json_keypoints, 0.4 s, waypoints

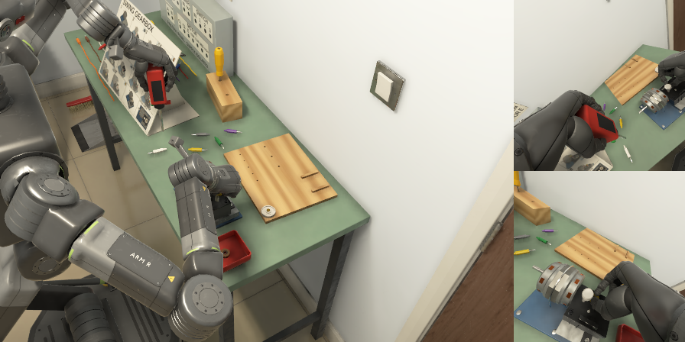R 414 -119 87, -1 27 -96, 100 4 0, 0, tips 16 37 123, 16 55 124, 7 44 65, -10 42 58, -21 41 52. L 364 113 286, 0 0 -100, -98 17 0, 35, tips 5 -20 123, 22 -69 125, 5 -71 126, -13 -71 122, -27 -67 109. Base. Camera 77 -841 992, 37 59 -72, 86 -51 3
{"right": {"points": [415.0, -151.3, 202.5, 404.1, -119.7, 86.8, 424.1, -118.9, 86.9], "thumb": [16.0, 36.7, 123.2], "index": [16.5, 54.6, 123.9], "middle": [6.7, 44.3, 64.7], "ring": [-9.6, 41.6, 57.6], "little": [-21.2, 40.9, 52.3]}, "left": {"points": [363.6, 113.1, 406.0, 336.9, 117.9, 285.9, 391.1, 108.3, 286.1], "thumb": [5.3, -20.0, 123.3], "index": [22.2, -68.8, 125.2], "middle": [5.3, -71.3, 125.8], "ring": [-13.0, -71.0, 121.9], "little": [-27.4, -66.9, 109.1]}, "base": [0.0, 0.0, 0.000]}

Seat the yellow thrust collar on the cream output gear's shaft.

{"right": {"points": [418.3, -151.0, 200.8, 407.4, -119.7, 85.0, 427.3, -118.9, 85.1], "thumb": [15.4, 40.1, 122.1], "index": [16.7, 52.8, 123.3], "middle": [6.6, 44.2, 65.0], "ring": [-9.7, 41.8, 57.3], "little": [-20.9, 40.9, 52.2]}, "left": {"points": [363.6, 112.9, 407.0, 344.2, 116.5, 286.9, 383.8, 109.5, 287.0], "thumb": [13.5, -58.9, 110.3], "index": [20.6, -48.9, 118.3], "middle": [5.5, -59.5, 122.0], "ring": [-12.2, -65.6, 120.7], "little": [-27.3, -66.8, 109.1]}, "base": [0.0, 0.1, 0.000]}
